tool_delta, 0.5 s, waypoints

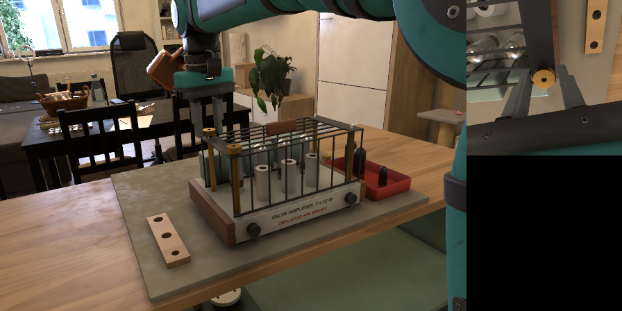R -62 184 663, 0 100 0, -85 0 -53, 34. Camera 399, -2 35 94, 100 6 0

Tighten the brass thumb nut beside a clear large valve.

R500499500499500353500
